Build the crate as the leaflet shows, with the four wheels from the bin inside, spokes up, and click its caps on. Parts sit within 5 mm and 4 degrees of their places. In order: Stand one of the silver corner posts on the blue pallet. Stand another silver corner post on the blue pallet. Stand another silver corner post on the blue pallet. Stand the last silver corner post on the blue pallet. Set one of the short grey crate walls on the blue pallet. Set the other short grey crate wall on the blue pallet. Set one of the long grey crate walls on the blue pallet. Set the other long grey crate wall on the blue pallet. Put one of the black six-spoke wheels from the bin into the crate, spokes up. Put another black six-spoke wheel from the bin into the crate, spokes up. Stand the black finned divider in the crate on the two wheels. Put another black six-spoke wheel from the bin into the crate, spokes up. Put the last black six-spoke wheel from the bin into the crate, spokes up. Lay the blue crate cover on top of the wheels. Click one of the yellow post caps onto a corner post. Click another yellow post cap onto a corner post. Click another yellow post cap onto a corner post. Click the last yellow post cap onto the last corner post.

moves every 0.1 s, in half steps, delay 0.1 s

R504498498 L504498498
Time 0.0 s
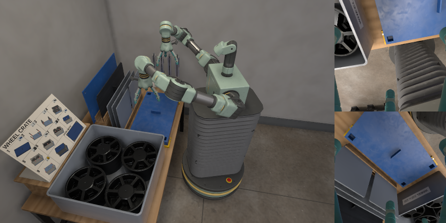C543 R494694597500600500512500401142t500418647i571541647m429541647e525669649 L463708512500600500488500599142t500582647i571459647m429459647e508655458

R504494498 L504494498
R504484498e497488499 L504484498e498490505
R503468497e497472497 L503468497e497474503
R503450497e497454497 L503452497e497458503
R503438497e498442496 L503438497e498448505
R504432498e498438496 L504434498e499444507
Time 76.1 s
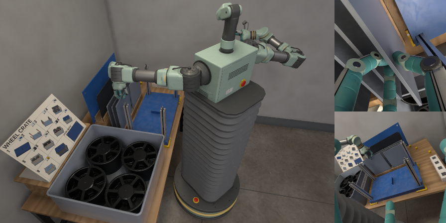C543 R601661613402513511517586548142t500418646i571541646m429541646e693667547 L413731545500600500598500481000t500511646i505496645m495496646e435644483

L503358497
L505354496
L507354497
L506354495
L508354494499500498500
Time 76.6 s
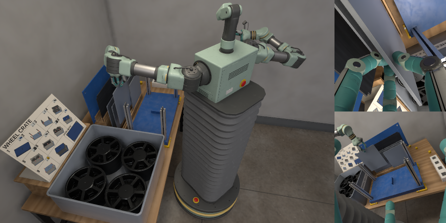C543 R601661613402513511517586548142t500418646i571541646m429541646e693667547 L413703545499600500598501481000t500511646i505496645m495496646e435627479

L508354494
L509354496
L509354496
L509354496
L507354497
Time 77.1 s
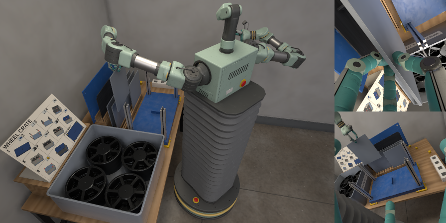C543 R601661613402513511517586548142t500418646i571541646m429541646e693667547 L415673545500600500598500481000t500511646i505496645m495496646e439611478

L512360492500496500500
L521372484500486500500
L533402470500472500500
L542440462500462500500
L545474454500454500500
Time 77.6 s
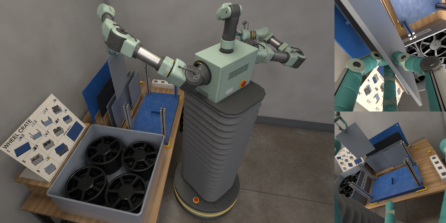C543 R601661613402513511517586548142t500418646i571541646m429541646e693667547 L418649543500600501599500487000t500511646i505496645m495496646e444599477

L545494454503452501500
L545500454503450501500
L548500455503450501500
L548500455502450499500
L549498454502450499500
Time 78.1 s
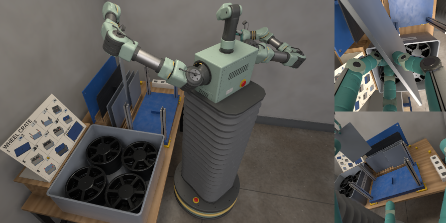C543 R601661613402513511517586548142t500418646i571541646m429541646e693667547 L428646533499600502597501524000t500511646i505496645m495496646e442598463

L548498455502450499500
L548498455502452499500
L548500455502452499500
L547500453502450499500
L548500455502450499500
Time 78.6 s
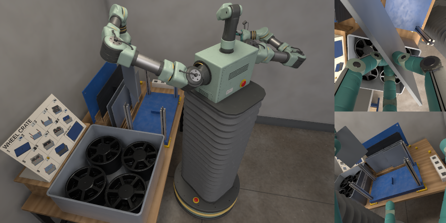C543 R601661613402513511517586548142t500418646i571541646m429541646e693667547 L438647525498600503583500556000t500511646i505496645m495496646e441600453

L547500453502450499500
L548500455500450500500
L548500455500450500500
L548500455500450500500
L548500455502452499500
